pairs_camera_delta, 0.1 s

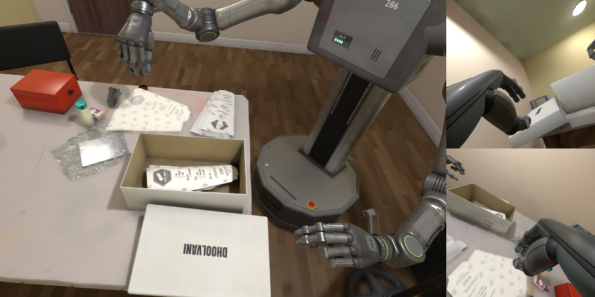R -252 -257 821, -4 77 63, -19 62 -77, 12, tips 17 41 148, 25 70 149, 5 71 149, -15 71 145, -33 74 130. L 194 218 599, -94 19 27, 33 51 79, 43, tips 18 -25 148, 28 -86 149, 7 -86 149, -12 -48 79, -26 -47 71. Camera 1367, 7 -67 -74

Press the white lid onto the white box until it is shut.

R: position x=+0 y=+0 z=+0 grip=+1 thumb thumb_x=+0 thumb_y=+0 thumb_z=+0 index index_x=+0 index_y=+0 index_z=+0 middle middle_x=-1 middle_y=+0 middle_z=+0 ring ring_x=+0 ring_y=+1 ring_z=+0 little little_x=+0 little_y=+0 little_z=+0 | L: position x=+8 y=+28 z=+18 rotation rx=+0.6 ry=-4.5 rz=+5.5 grip=-1 thumb thumb_x=+0 thumb_y=+0 thumb_z=+0 index index_x=+0 index_y=+0 index_z=+0 middle middle_x=+0 middle_y=+0 middle_z=+0 ring ring_x=+1 ring_y=+0 ring_z=+0 little little_x=+0 little_y=+0 little_z=+0
